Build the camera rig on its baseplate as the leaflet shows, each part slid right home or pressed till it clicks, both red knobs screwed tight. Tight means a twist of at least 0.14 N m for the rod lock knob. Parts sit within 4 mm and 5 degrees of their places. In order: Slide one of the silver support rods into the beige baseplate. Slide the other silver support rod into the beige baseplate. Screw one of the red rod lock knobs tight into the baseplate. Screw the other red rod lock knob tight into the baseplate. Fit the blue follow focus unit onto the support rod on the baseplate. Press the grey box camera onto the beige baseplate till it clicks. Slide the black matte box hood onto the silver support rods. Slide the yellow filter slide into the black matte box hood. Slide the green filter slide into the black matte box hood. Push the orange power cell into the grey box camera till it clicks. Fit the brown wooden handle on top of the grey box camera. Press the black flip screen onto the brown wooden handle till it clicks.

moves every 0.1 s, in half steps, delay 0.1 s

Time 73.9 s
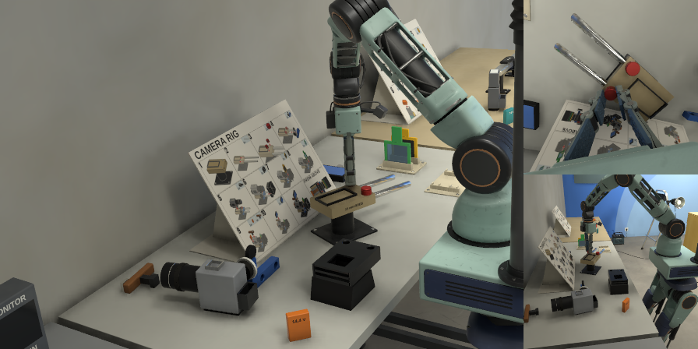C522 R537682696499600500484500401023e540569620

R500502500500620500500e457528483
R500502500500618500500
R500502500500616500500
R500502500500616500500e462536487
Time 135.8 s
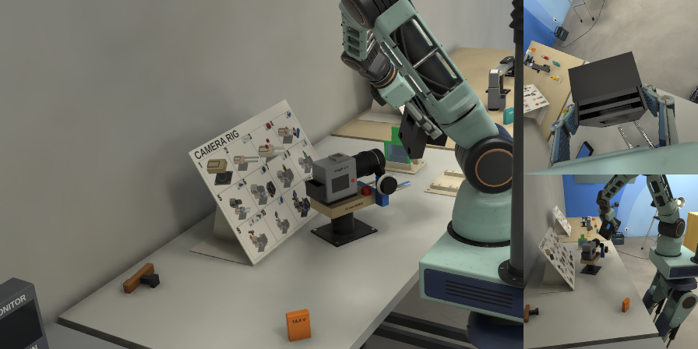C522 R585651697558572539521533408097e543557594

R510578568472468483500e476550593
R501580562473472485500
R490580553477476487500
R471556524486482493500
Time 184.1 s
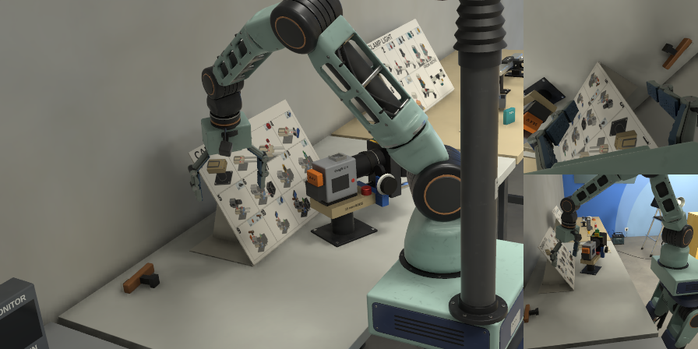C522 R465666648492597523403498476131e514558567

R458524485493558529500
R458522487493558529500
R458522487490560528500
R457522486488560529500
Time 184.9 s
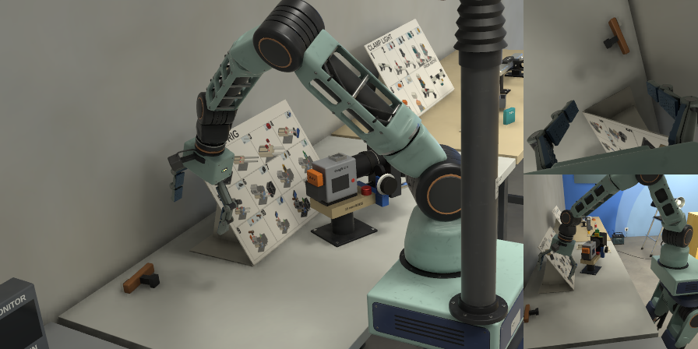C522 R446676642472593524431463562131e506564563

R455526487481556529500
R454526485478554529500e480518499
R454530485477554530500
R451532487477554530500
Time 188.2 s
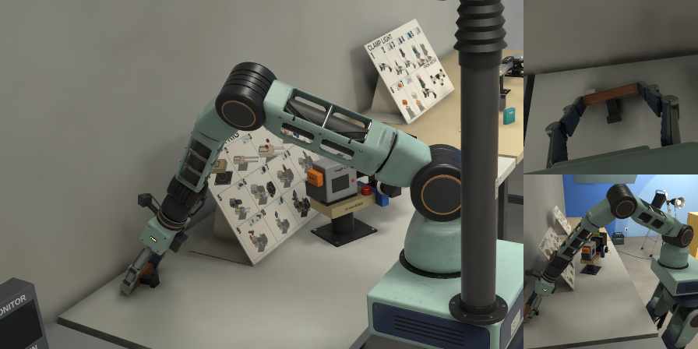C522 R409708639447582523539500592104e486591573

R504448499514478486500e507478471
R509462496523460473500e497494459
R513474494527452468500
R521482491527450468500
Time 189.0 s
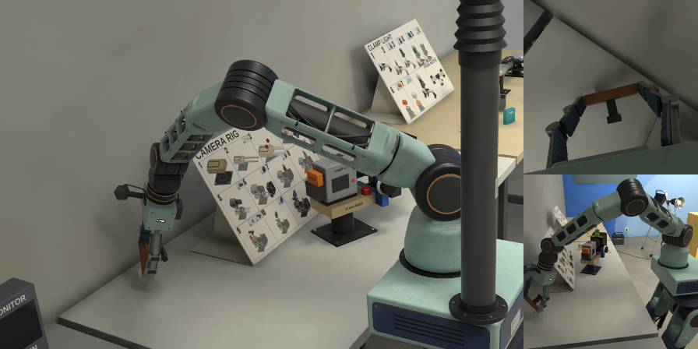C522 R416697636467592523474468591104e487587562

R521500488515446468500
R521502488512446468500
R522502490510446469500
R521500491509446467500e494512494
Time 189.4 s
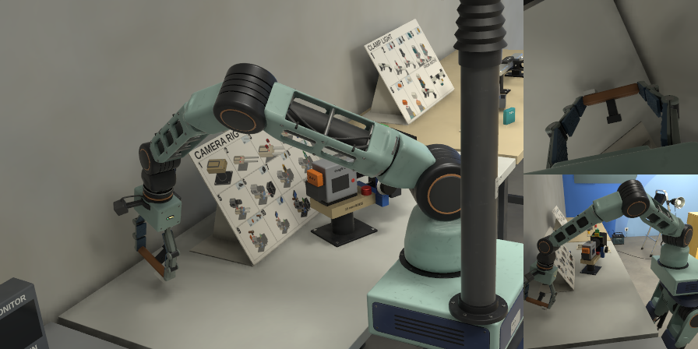C522 R421697634481595523432470567104e486588560

R519500489507444467500e493514497
R519500489505444468500e494510502
R521500491502446470500
R519500489499444469500
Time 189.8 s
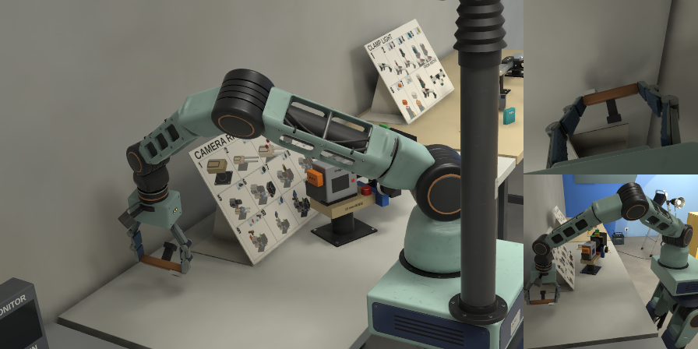C522 R426697632495597522406488531104e485590560

R521502488498444468500
R521500491496444469500
R519500489493444468500
R521500491492444470500
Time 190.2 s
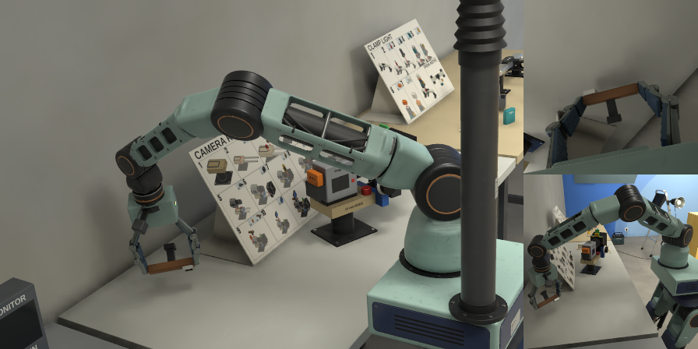C522 R430697630509597521401511488104e484591563

R519502489488444472500
R521500488486444471500
R522500490484444470500
R521500488483446471500
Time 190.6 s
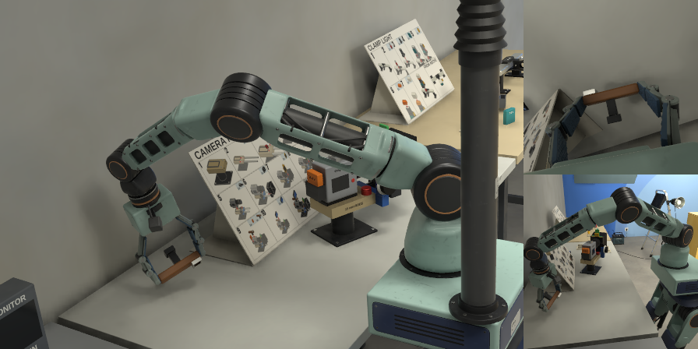C522 R435697627522596519420529447104e484593566

R521500488481446472500e493518512
R522500490478446471500e493520512
R524500489477448472500
R524502489474448472500
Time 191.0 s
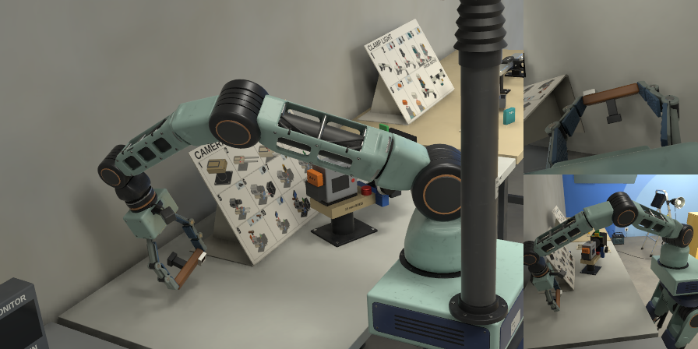C522 R439697625534592517451533419104e482597569

R523506487472448473500
R523512487472448473500
R518520491469450472500
R513528494469454475500
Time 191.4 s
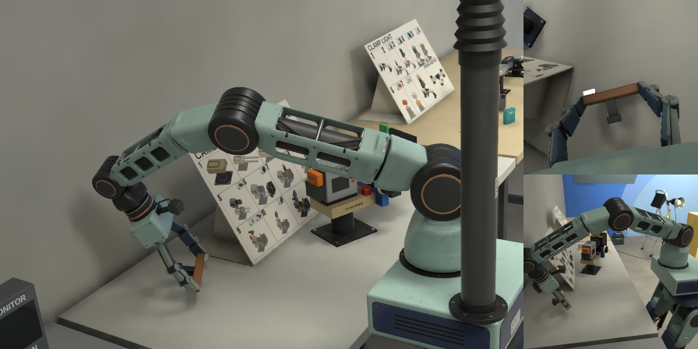C522 R445699622548586515499517401104e481601573

R508538497476468482500
R503538498486482490500
R502526499
R500510500497498499500
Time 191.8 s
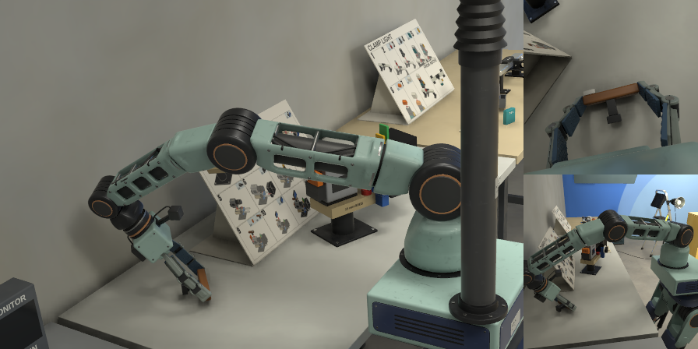C522 R446707622556582513521500402104e479612578

R500500500
hold
hold
R500504500
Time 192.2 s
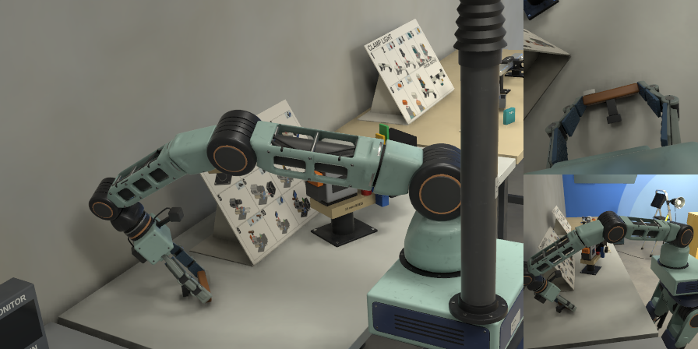C522 R446707622556582512521500402104e479613578

R500508500
R500512500
R499510498
R500500500
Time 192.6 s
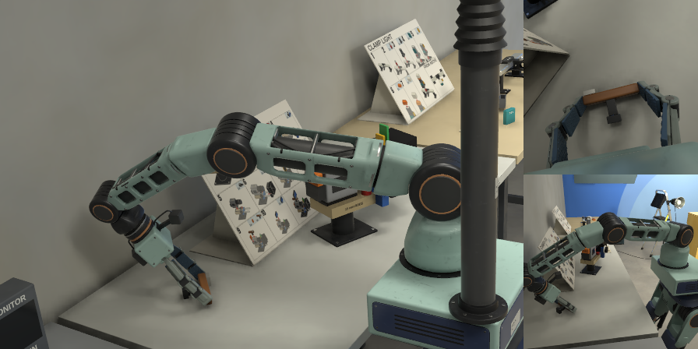C522 R446708622556582512521500402104e479614578

hold
hold
hold
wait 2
R500500500500500500519
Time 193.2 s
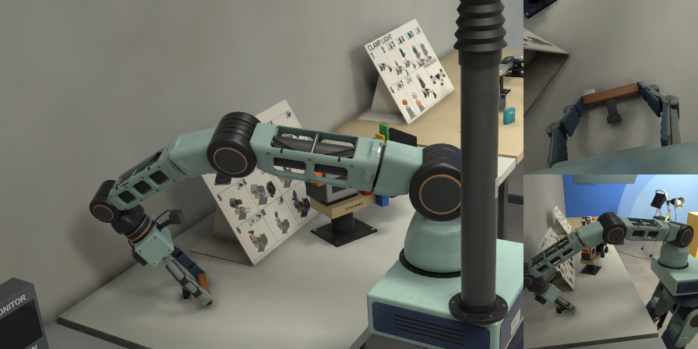C522 R446708622556582512521500402104e479614578

hold
hold
hold
hold
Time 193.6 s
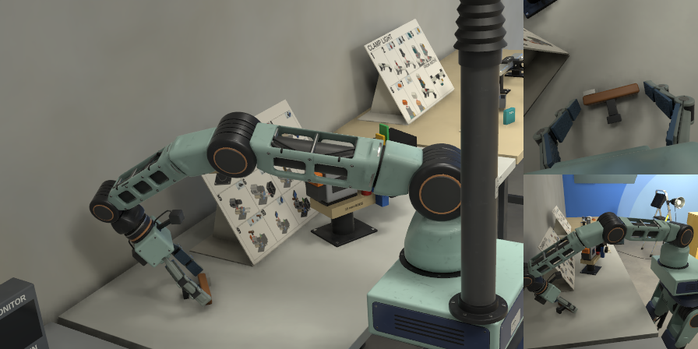C522 R446708622556582512521500402123e479614578

hold
R483478497
R469456494502502503500
R468452492508514512500
R477456494514530522500
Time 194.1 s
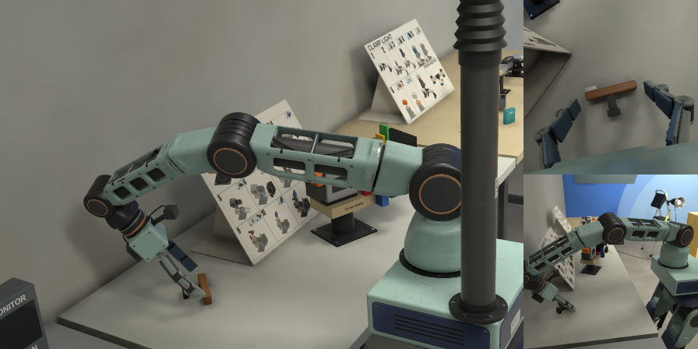C522 R443704621555582512521501402123e479614578

R496472498517542529500
R514488503518550534508
R522498504516554535500
R521500505513554534500
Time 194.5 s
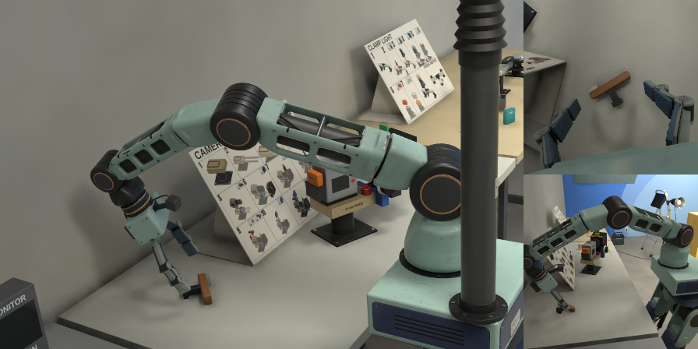C522 R442698621540591509490514402123e483598575

R519502504511556534500
R519502504507556532500
R519502504504556531500
R518502505501558531500e535452498
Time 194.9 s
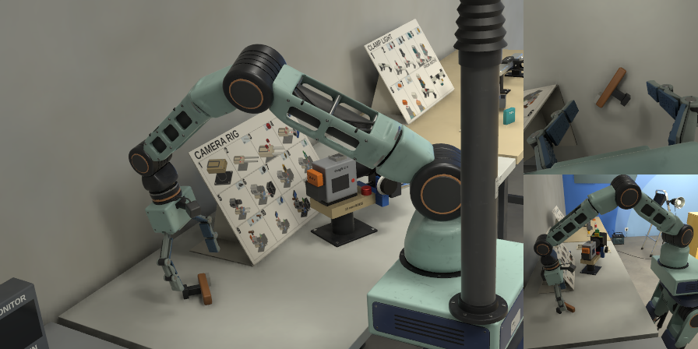C522 R446698622518598504446513417131e491582573

R517502503497558531500e535456505
R516502502494558531500e539460515
R517500503491558530500e541462525
R517500503486556529500e543466532
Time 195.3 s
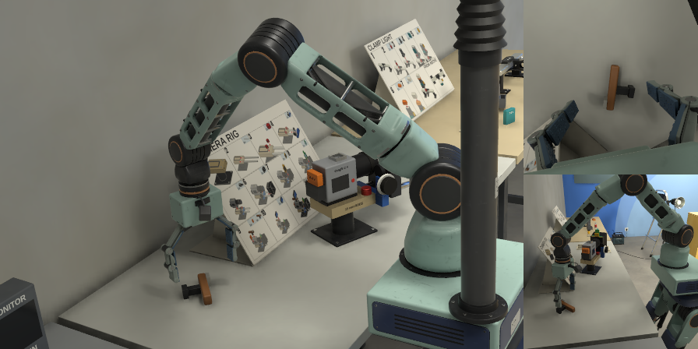C522 R450699622495600499414496448131e499572575

R517502503483556528500
R517502503480556528500
R515500504476554526500
R517500503473554525500
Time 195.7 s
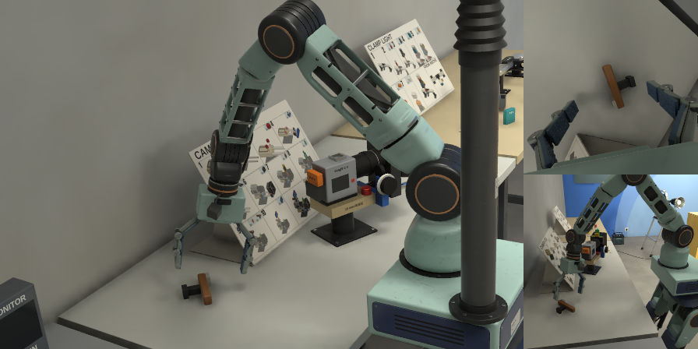C522 R453699623472596494405472491131e509565583

R516502502469554526500
R517500503467552527500
R517502503463550524500
R517502503461548524500e523514549
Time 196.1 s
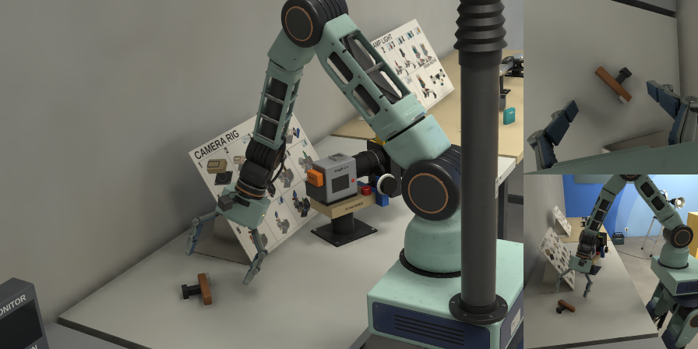C522 R456699624454588490415458531131e519563595

R517500503458546523500
R518500505458544523500
R521502505455540523500
R519504504451538521500
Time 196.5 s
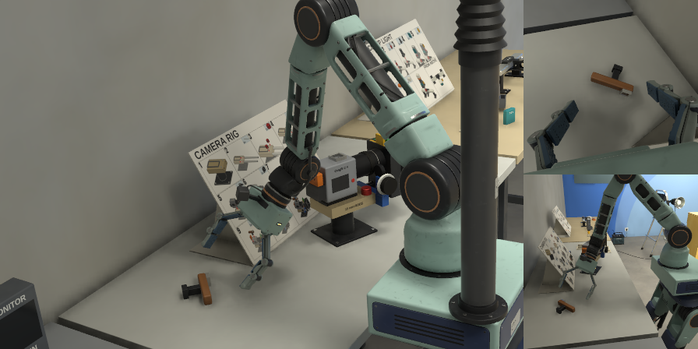C522 R460699625432572486445463575131e525567606

R514508503447536521500
R506514501450532522500
R488520496462524516500
R474520493478512507500
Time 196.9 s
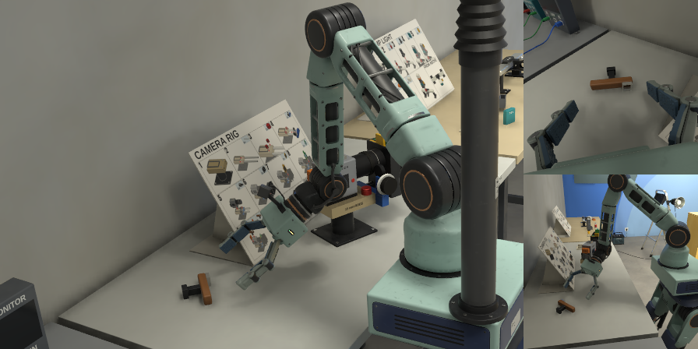C522 R464701626418554482473489596131e529577620

R478512493492504503500
R493504500498502501500
hold
hold
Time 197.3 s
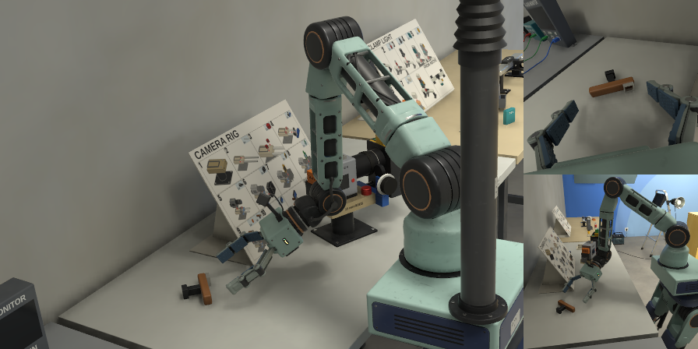C522 R460704625415549482479498598131e528583624

R483510497
R465520495
R459524493
R466522492
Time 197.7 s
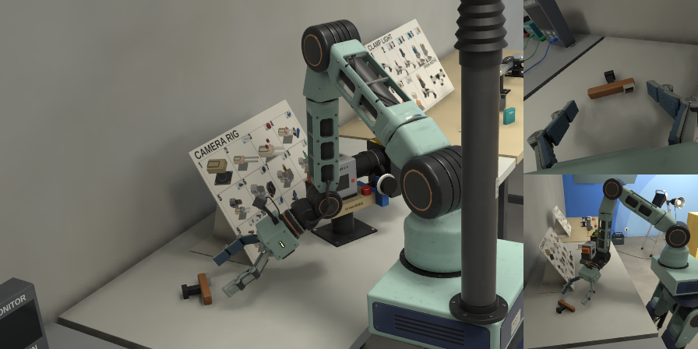C522 R456706625414549482479498598131e526585624

R481512496
R493504497499500498500
hold
R500500500500500500462
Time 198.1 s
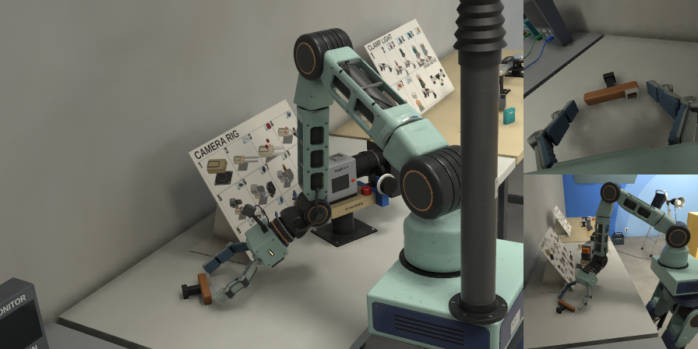C522 R451709623415549482479499598131e523588625

hold
hold
hold
hold
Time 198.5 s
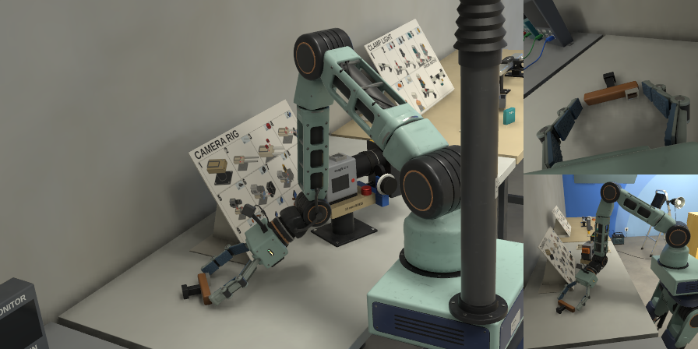C522 R451709623415549482479499598112e523588625

hold
hold
hold
hold
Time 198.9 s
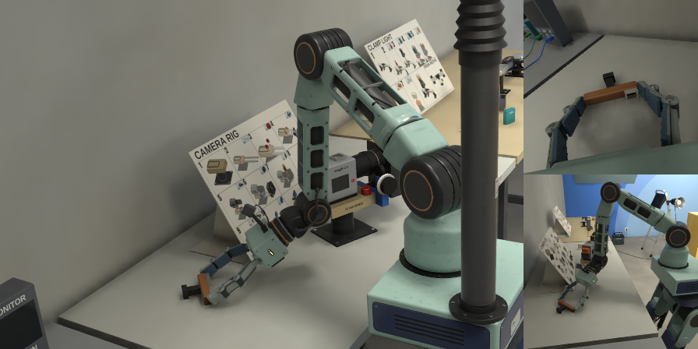C522 R451709623415549482479499598104e523588625

hold
R500474500502498499500
R500450500506496498500
R501444497523482499500
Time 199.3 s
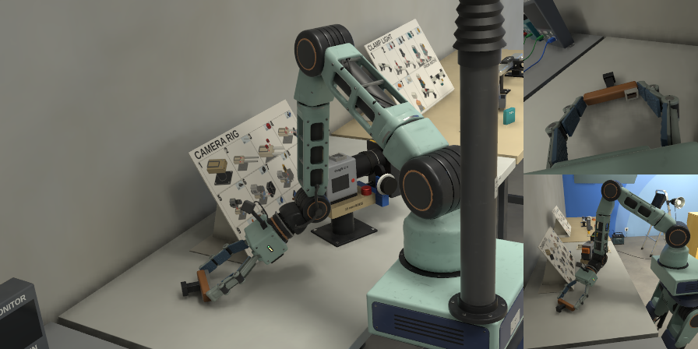C522 R451705624415550482478498598104e523586624

R501450497540466499500
R502456496548458497500
R503458493549456498500
R503462491548456499500
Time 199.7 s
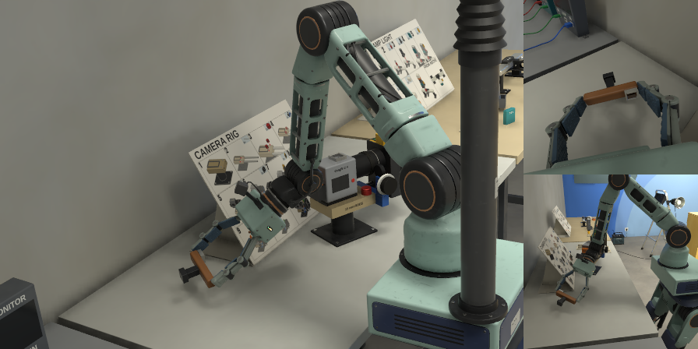C522 R452694623421557478454470584104e525573614

R502464492546454500500
R503466491544452502500
R505468489543452503500
R504470488542452501500
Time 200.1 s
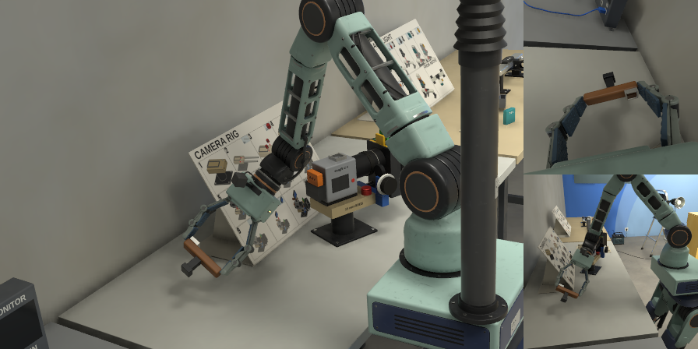C522 R453687620430566473431446547104e526565605

R502470489540450502500
R503470491538446503500
R505472489537446504500
R503474491534446504500
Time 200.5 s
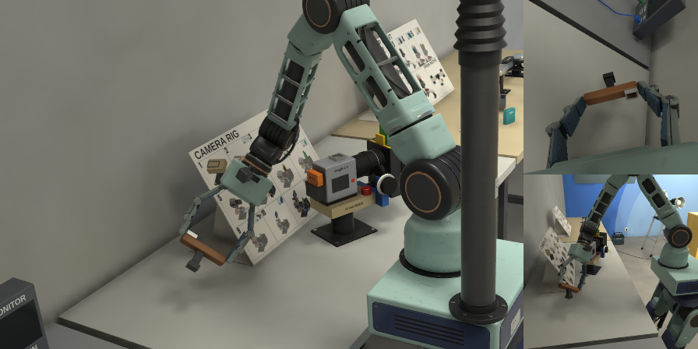C522 R454680618440574469423437499104e528559598

R504474488532446505500
R503472491532444505500
R503472491531442506500
R502474489529442507500
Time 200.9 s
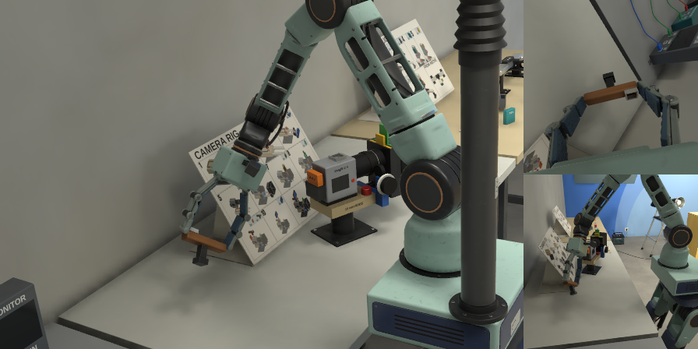C522 R455674616451580465436440452104e529556593

R502474489526442507500
R505472489524440508500
R505472489523438509500
R503474491520438508500
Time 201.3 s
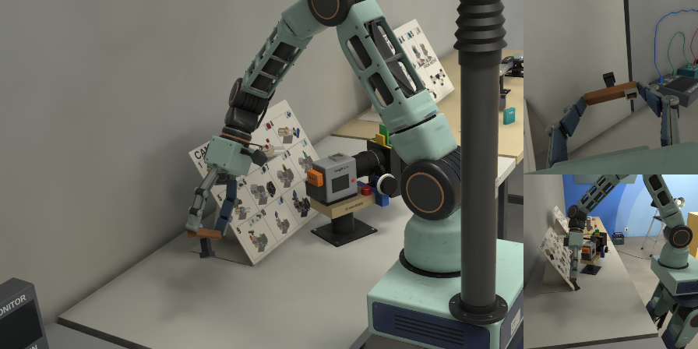C522 R456669613463585463469451419104e530555590

R503474491518438509500e493500493
R505474489516438509500
R505474489516440509500
R502474489514438510500
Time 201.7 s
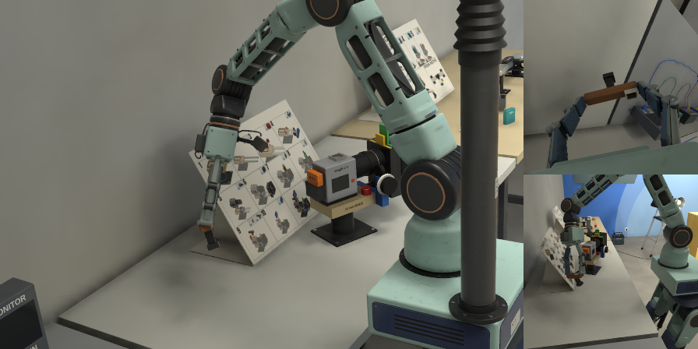C522 R457663611476588460514462408104e529555589

R502472489511436509500
R503472491508436509500
R505472489507436510500
R505472489503438512500
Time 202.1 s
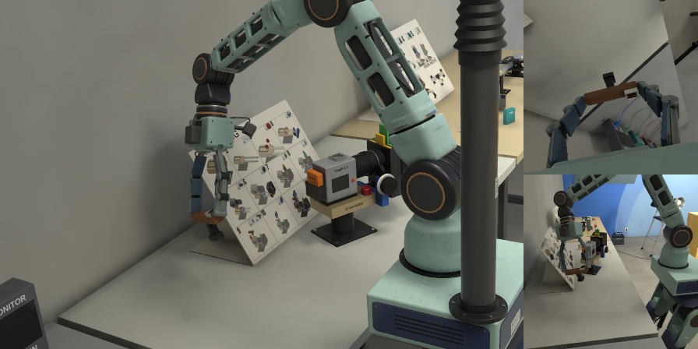C522 R458657609489590459559473424104e528555589

R505470489502436511500
R505470489501436512500
R504470488498436511500
R504470488496436512500
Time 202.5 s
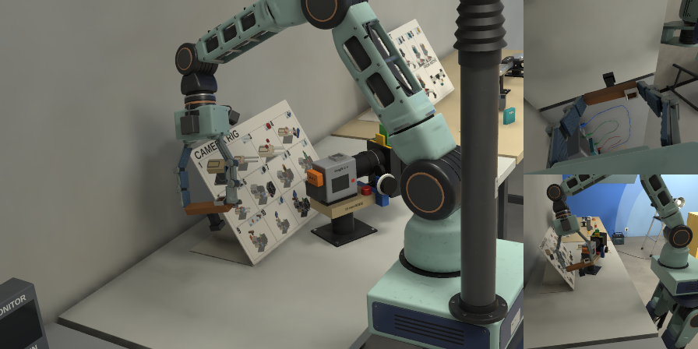C522 R459650607501591458590480461104e527556590

R504468488495436511500
R504466488493436512500
R506464487491436511500
R506462487488438511500
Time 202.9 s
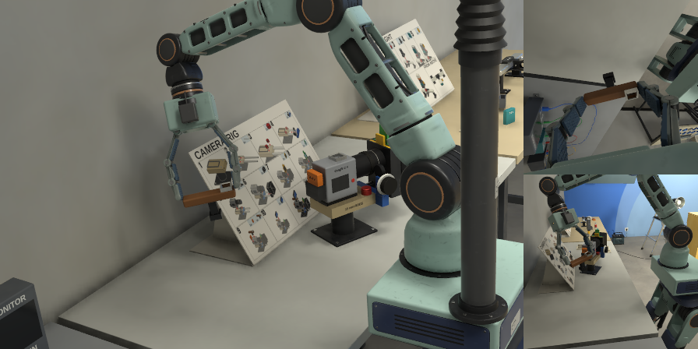C522 R460643604515590458599488509104e525558592

R504460485486440512500
R506466487487450509500
R505472489490464507500
R503484493495480503500
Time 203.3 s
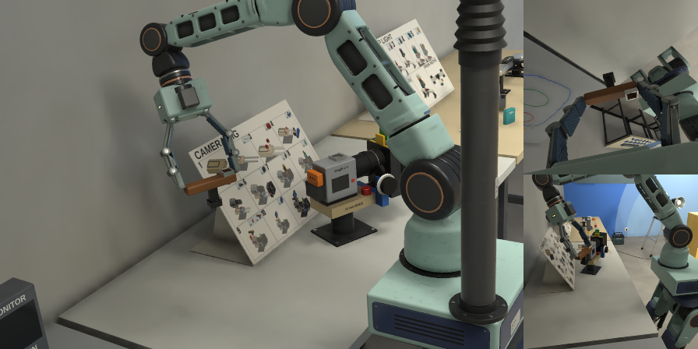C522 R461635601526587458587498549104e523560594

hold
R500500500
hold
hold
B500498500
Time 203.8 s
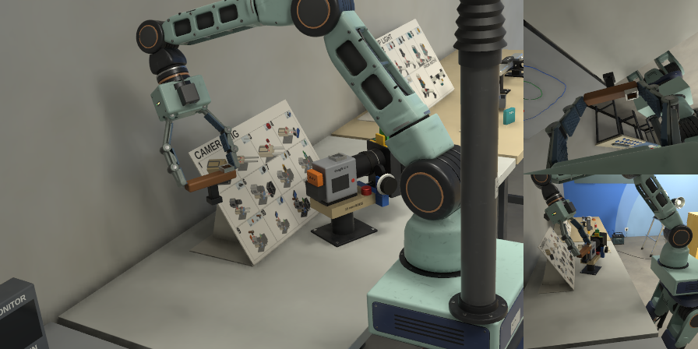C522 R461634601527587458584499554104e522561594

B500496500
B499492500
B499489500
B499486500
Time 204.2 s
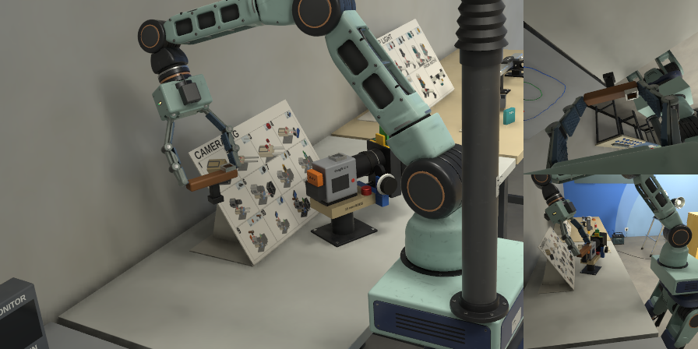C522 R462634602527587459584499554104e523561595

B499483500
B498480500
B498477500
B498475500
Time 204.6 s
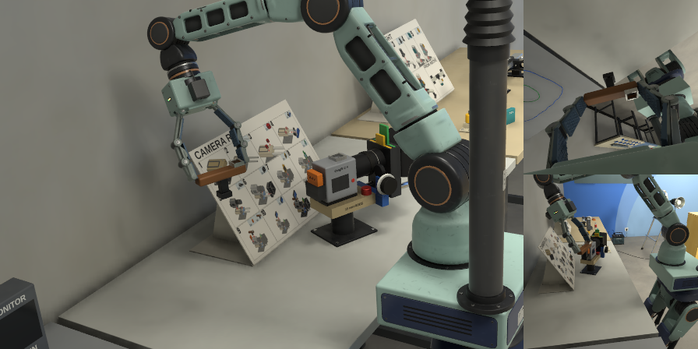C522 R467634608527587459584499554104e527561601

B497473500
B497471499
B497468499
B497466500
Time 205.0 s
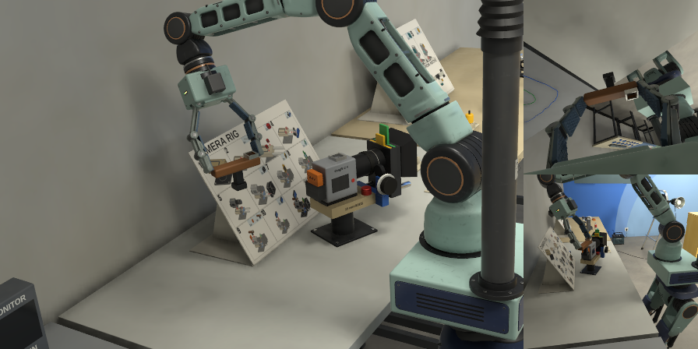C522 R474634617527587458585499553104e535561610

B497465500
B497464500
B497463500
B497461500
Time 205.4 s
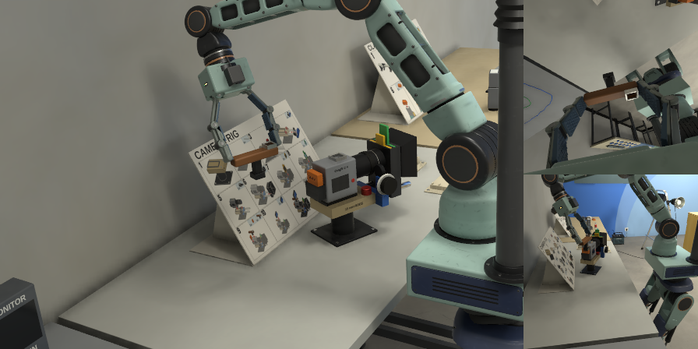C522 R483634629527587458585499553104e544561622

B497461500
B497462500
B496461500
B496461499
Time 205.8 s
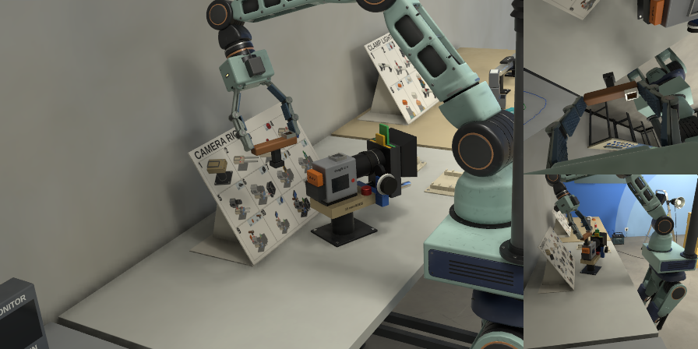C522 R494634643527587458585499553104e555561636

B497462499
B497463500
B497464500
B497465500
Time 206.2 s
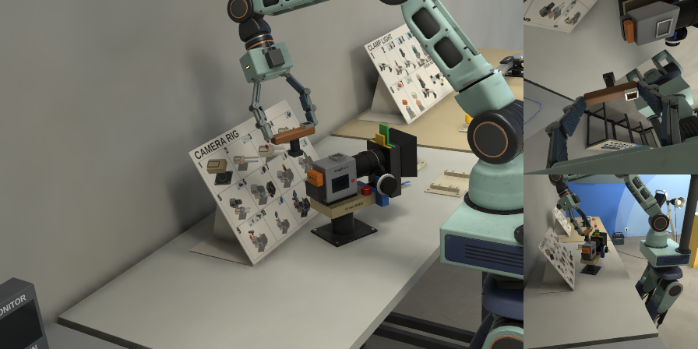C522 R504634657527587458585500553104e565561649

B497466500
B497468500
B497470500
B498472500
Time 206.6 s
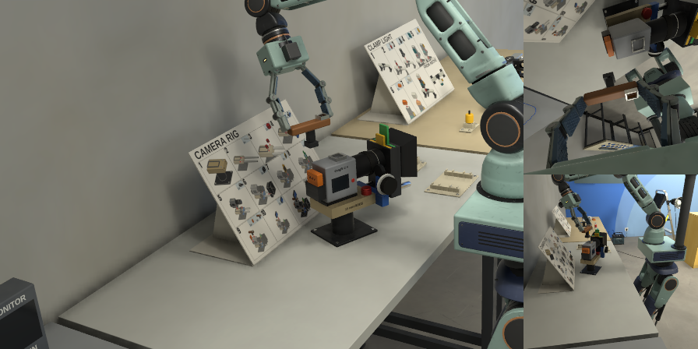C522 R513634667527587458585499553104e574561661

B498475500
B498477500
B498480499
B499482499
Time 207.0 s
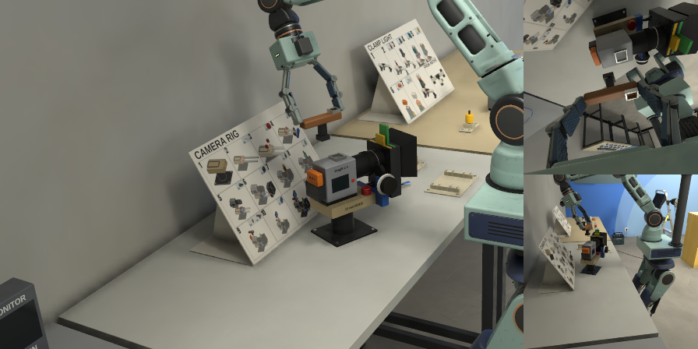C522 R521634677527587458585499553104e581561670

B499485500
B499489500
B499492500
B499495500
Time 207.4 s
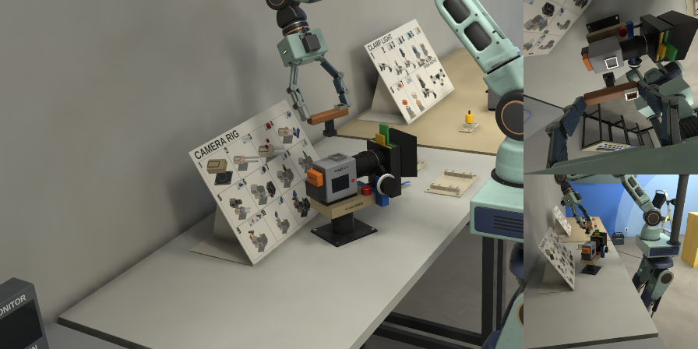C522 R525634683527587458585500553104e585561676

hold
hold
hold
hold
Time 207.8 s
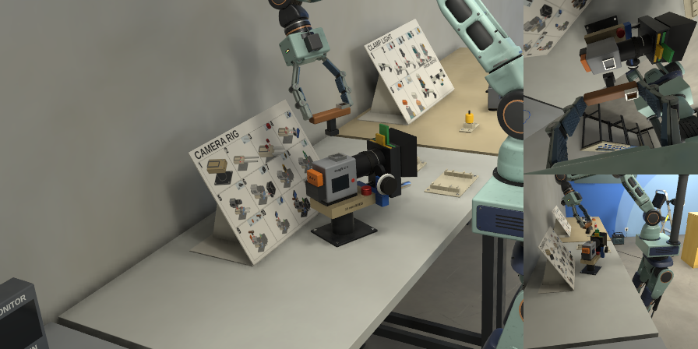C522 R526634684527587458585499553104e586561677

hold
R507514500
R513530498
R512544499
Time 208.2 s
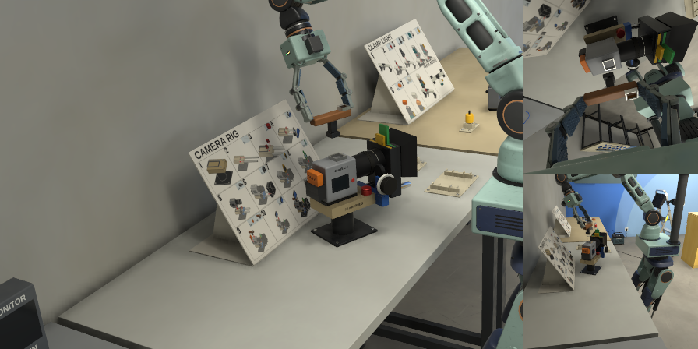C522 R527636684527587458585499553104e587561677

R504548499498500501500
R502532499
R500510500500500500500
hold
